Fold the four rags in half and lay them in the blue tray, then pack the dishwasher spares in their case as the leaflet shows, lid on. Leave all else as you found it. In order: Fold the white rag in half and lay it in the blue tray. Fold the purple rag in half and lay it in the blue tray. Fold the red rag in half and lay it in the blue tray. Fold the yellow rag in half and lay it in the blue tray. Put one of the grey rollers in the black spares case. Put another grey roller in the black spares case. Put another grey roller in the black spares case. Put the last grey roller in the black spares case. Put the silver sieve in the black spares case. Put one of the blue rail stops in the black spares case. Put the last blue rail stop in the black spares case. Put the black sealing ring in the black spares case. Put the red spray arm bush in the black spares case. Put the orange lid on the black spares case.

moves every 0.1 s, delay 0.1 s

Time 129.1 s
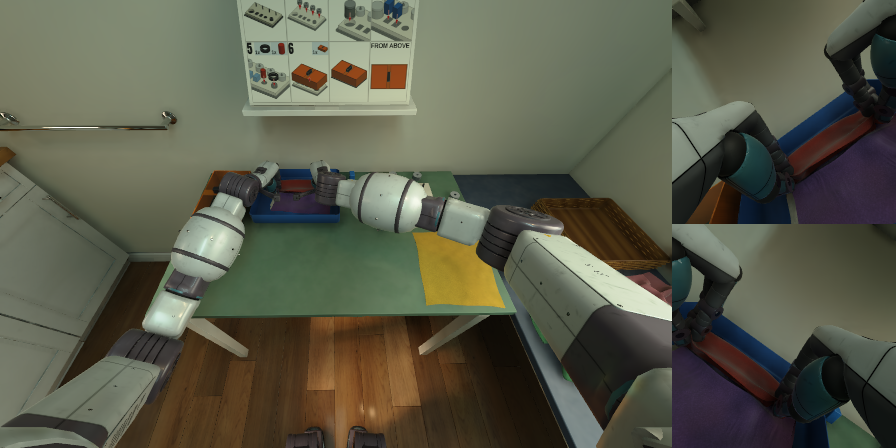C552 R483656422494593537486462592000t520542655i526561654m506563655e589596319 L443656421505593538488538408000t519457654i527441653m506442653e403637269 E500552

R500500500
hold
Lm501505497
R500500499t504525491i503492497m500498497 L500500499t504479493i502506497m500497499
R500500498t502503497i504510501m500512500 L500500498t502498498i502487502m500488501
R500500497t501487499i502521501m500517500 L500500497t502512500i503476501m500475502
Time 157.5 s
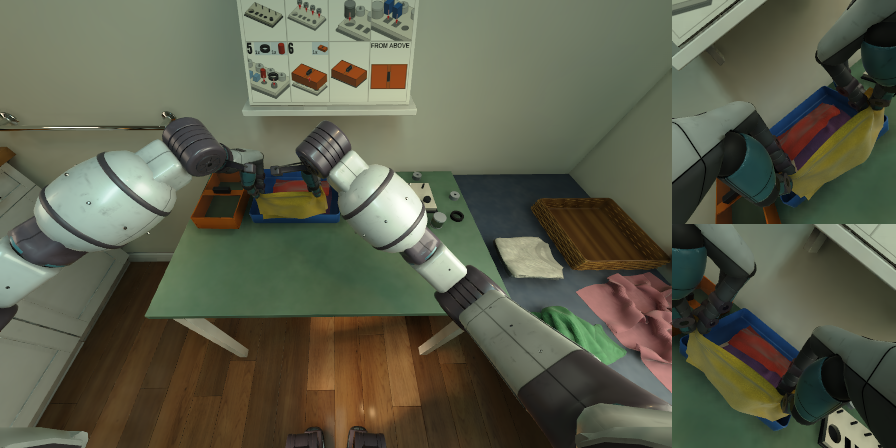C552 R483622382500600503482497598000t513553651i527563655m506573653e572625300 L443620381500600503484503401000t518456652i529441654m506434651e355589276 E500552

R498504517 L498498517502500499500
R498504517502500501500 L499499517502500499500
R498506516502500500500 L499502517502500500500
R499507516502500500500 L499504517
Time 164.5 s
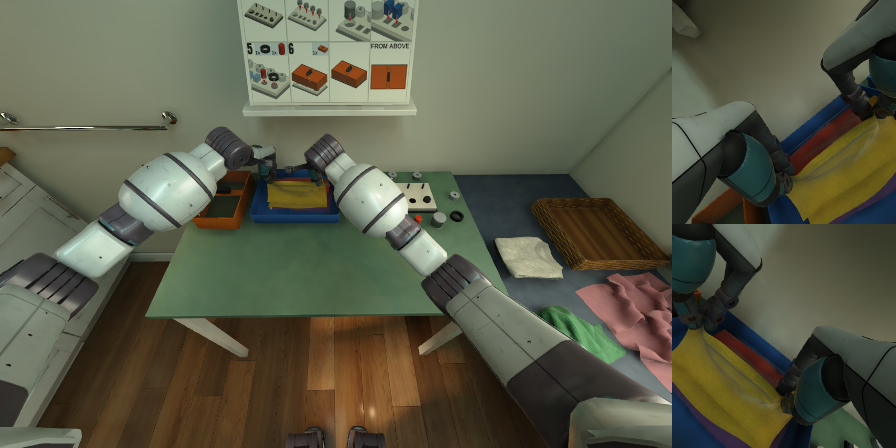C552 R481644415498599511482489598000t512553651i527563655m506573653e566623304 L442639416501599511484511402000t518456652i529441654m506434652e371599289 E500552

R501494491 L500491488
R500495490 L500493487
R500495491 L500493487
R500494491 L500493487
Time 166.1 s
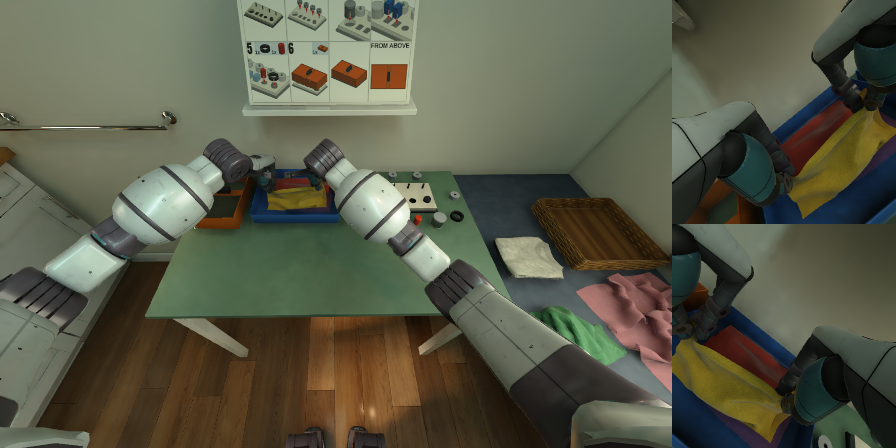C552 R481646412498599510482490598000t512553651i527563655m506573653e567624302 L442645410501599510484510402000t518456652i529441654m506434652e370601284 E500552

R500507509 L500510512e506500507
R500507509 L500508512
R500507509 L500508513
R500507510 L500508513
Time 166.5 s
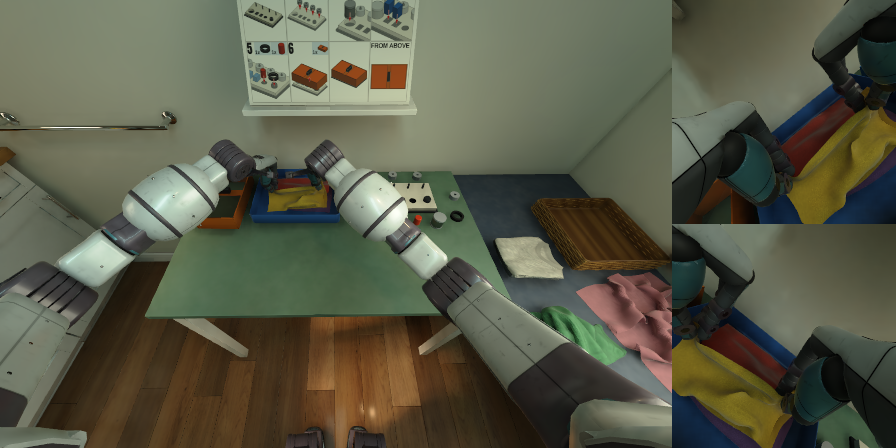C552 R481649415498599510482490598000t512553651i527563655m506573653e566623303 L442649415501599510483510402000t518456652i529441654m506434652e372602287 E500552

R500506510 L500508513
R500506510 L500507513i500516493
R500506510 L500506513
R500504510 L500505513
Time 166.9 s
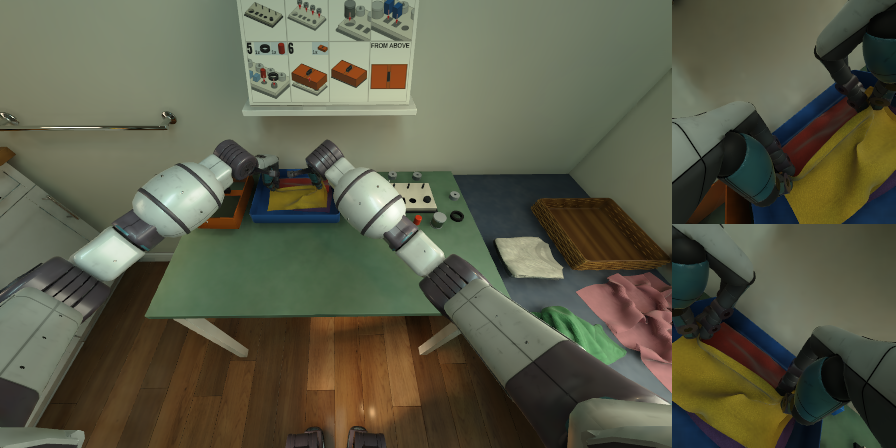C552 R481652420498599510482490598000t512553651i527563655m506573653e564622305 L442652421502599510483510402000t518456652i529441654m506434652e376602291 E500552

R500504509 L500504511m500502499
R500503507 L500504509
R500503505 L500503507
R501502504 L500503505
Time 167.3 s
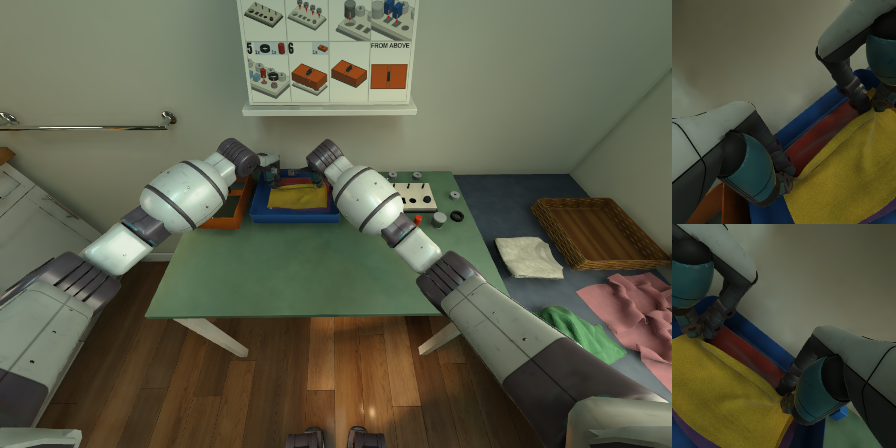C552 R481653423498599510482490598000t512553651i527563655m506573653e563621306 L442653425502599510483510402000t518456652i530441654m506434651e379603293 E500552

R500501503 L500501504
hold
L500500501
R500501500
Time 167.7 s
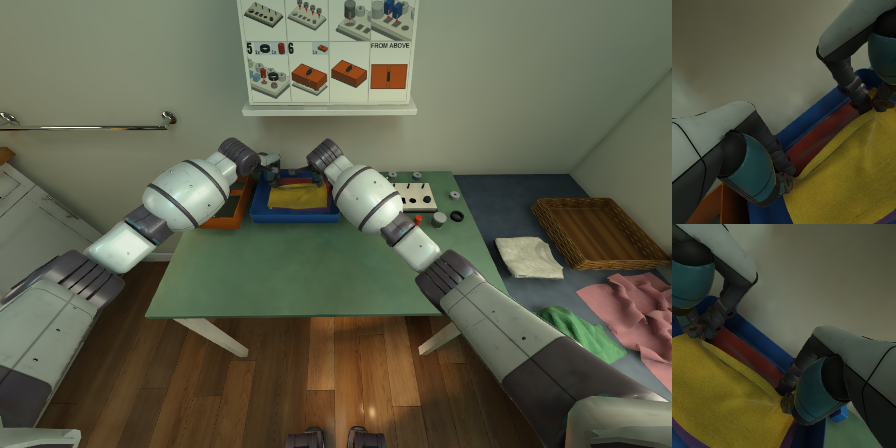C552 R481653423498599510482489598000t512553651i527563655m506573653e562621306 L442654426502599510483510402000t518456652i530441654m506434651e380603294 E500552

hold
Li499515493m501501499
R500500501t510508497i502493497m500501499 Lt505487495i500499500m500494501
R500500502t509485502i503515501m500514501 L500500501t503509500i500481502m500485502
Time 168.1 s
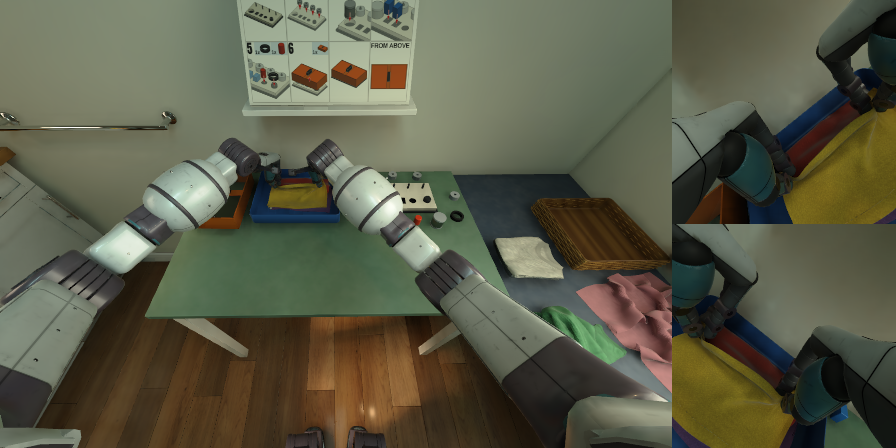C552 R481654424498599511482489598000t513552651i528563655m506573653e562621306 L442654426501599510483511402000t518455652i530440654m506433652e380603294 E500552

R500499503t509472503i502527501m500517501 L500500502t503525502i500469502m500472503
R500499503t507467503i501532500m500516501 L500499503t502529502i500467499
R500498504t501479501i500519499m500512501 L500499503t501517501i500481499m500486501
R500498505t500492500i500509499m500507500 L500498503501500500500i500492499
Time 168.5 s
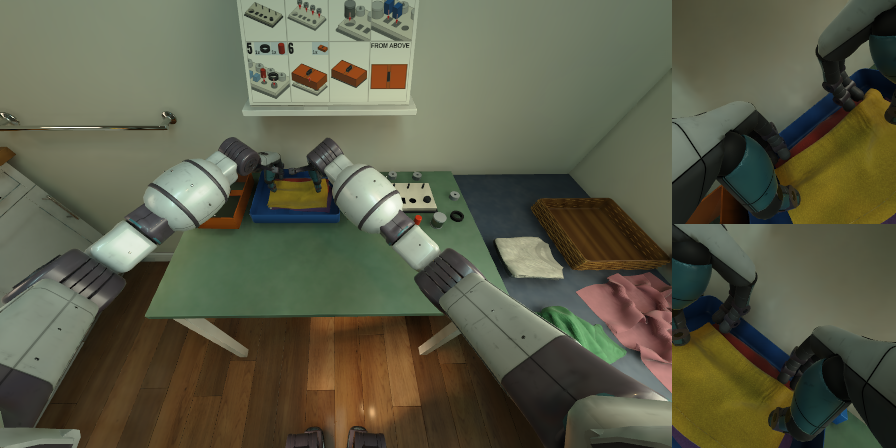C552 R481653425498599510482489598051t521521654i530594655m506593655e562620307 L442653427502599510483510402054t521480653i530406655m506406655e380602294 E500552

R500498506501500500500i500502500 L500498503
R500498506i500501500 L499499503
R500498506501500500500 L500499503501500500500
R500498506 L500498503
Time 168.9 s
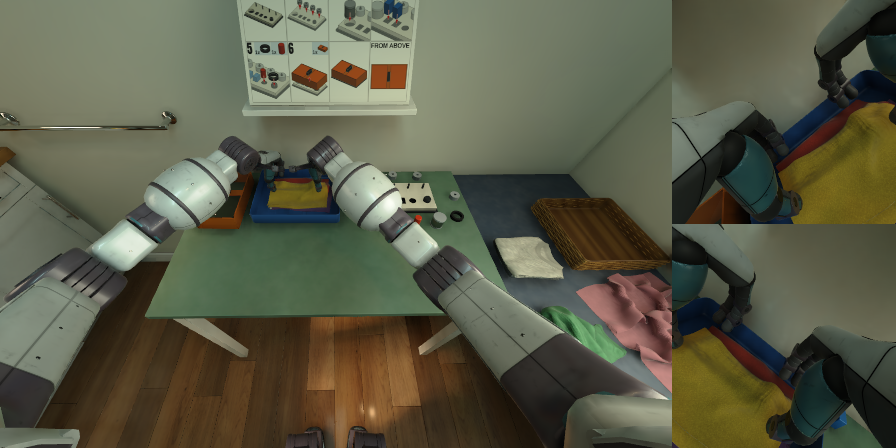C552 R481652427498599511482488598056t521520653i530596655m506596654e561619308 L442653428501599512483512402056t522481654i530404655m506404655e381602295 E500552

R500498505501500500500 L500498503501500499500
R500498505502500501500 L500498504501500499500
R500498505 L500499503
R501498504501500500500 L500498503502500500500
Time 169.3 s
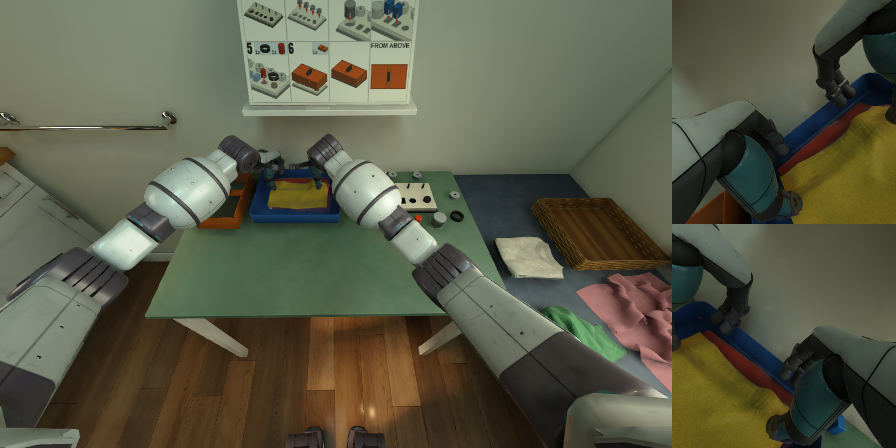C552 R481652430497599513482487598056t521520653i530596655m506596654e560618309 L442652429502599513483513402056t522481654i530404655m506404655e381602295 E500552

R501494501503500500500 L499494500503500500500
R501491496504500501500 L499491495504500499500
R503487490504500501500e513505493 L498486489504500499500
R504483485504500501500e516506492 L496484483504500499500
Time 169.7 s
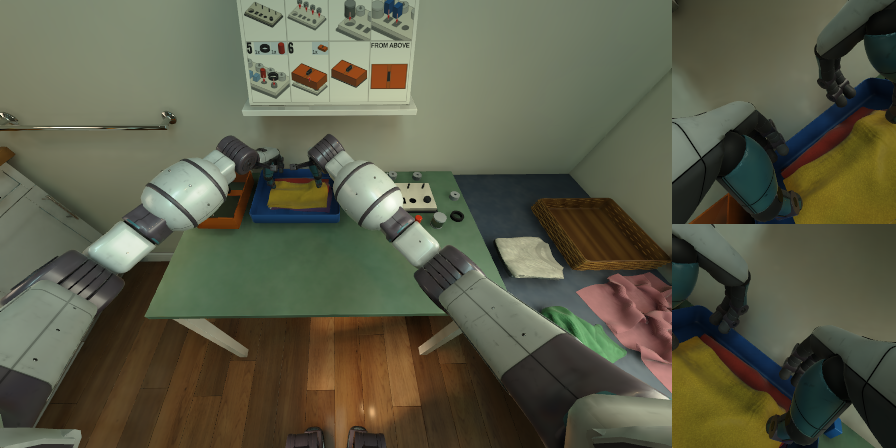C552 R481648428497598518483482597056t521520653i530596655m506596654e563619307 L441649428503598518484518403056t522481654i530404655m506404655e378603292 E500552

R506483478503501500500e517508489 L495483476503499500500
R508487472 L493486470
R509486470499501500500 L492486467499499500500e476492480
R510489470497501499500 L491488466497499500500
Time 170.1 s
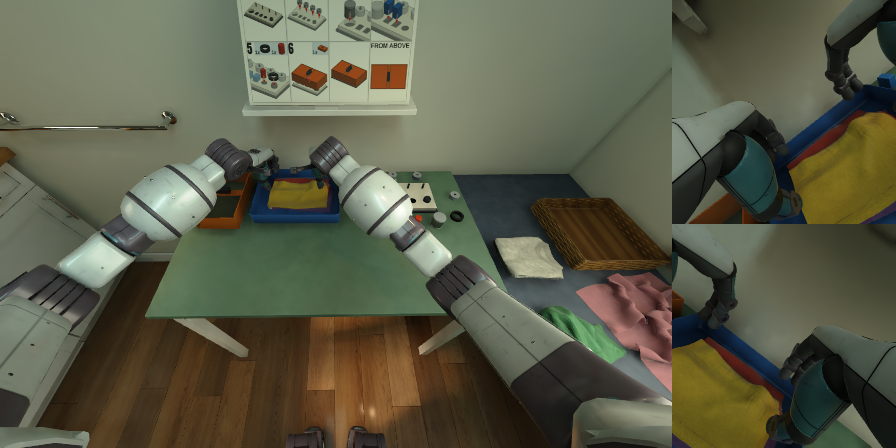C552 R485642418496598520484479596056t521520653i530596655m506596654e570623302 L439642417503598521485521403056t522481654i530404655m506404655e369602284 E500552

R512491471496501499500 L489491466496498500500
R515493473495502499500 L488492467496498500500
R517495475495502499500 L486493467495498500500
R518495477496502499500 L485494467495498500500
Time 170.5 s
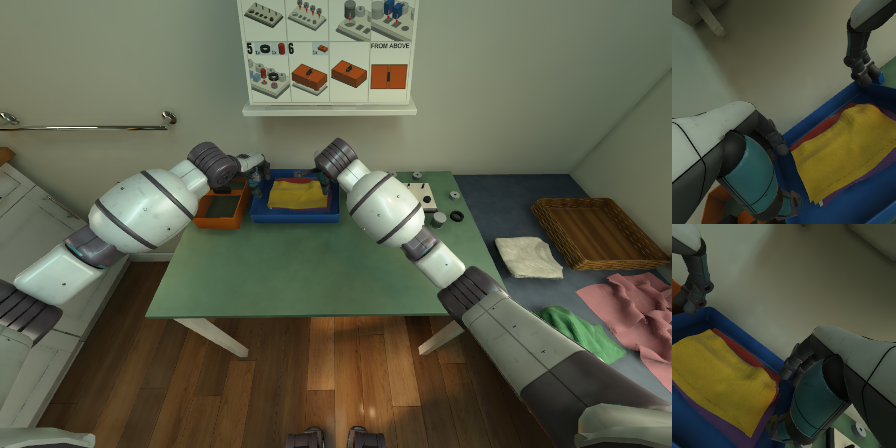C552 R490639407498599516486484598056t521520653i530596655m506596654e576626298 L434639403502599516488516402056t522481654i530404655m506404655e361598275 E500552

R519496478496503499500 L483494468496498501500
R520496479495503500500e516502492 L482495467496497501500
R522496480495503500500e518500493 L482495468495497500500e478482479
R523496481496503499500 L482496468495497500500
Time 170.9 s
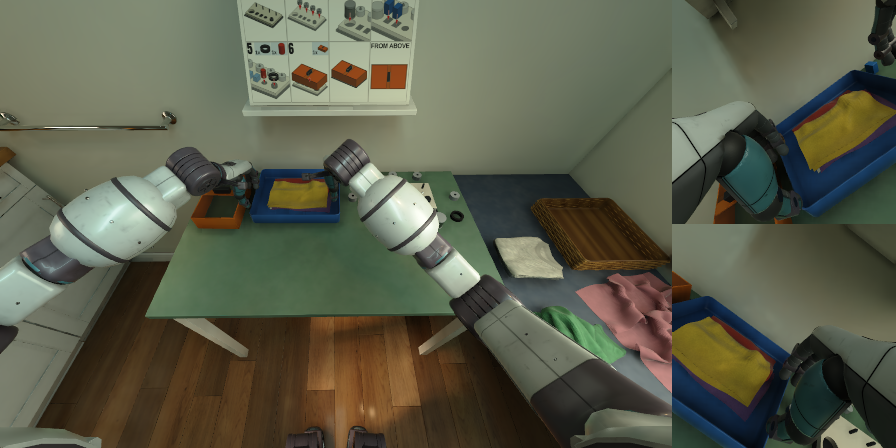C552 R499637398498599511490489599056t521520653i530596655m506596654e583627294 L427637389501599511491511401056t522481654i530404655m506404655e352593266 E500552

R523497482496503499500 L481496469495497500500
R523497482496503499500 L480496468496497500500
R524497483496503499500 L480496469496497500500
R523498483496503499500 L480496470496497500500
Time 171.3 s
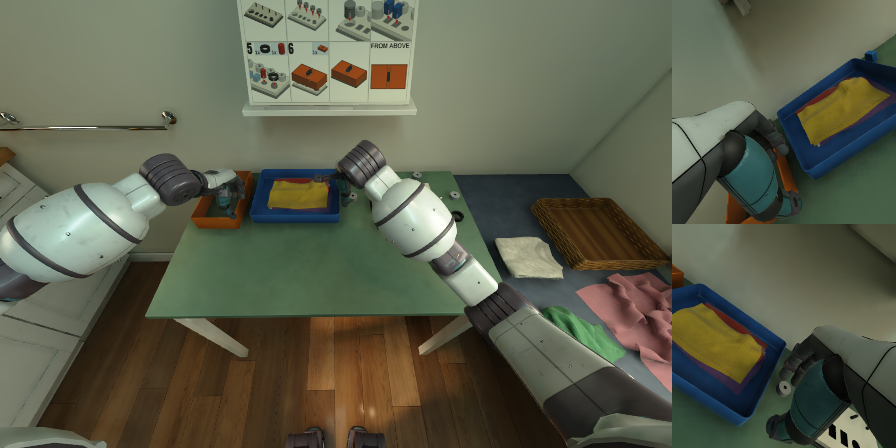C552 R508635390499600507494493600056t521520653i530596655m506596654e590628289 L419635376501600507496507400056t522481654i530404655m506404655e344585256 E500552

R521499485496503499500 L482497473496497500500
R519498487496503500500 L484497476496498501500
R516498489497502500500 L487499480497498501500
R514499492497502499500 L489499484497498500500
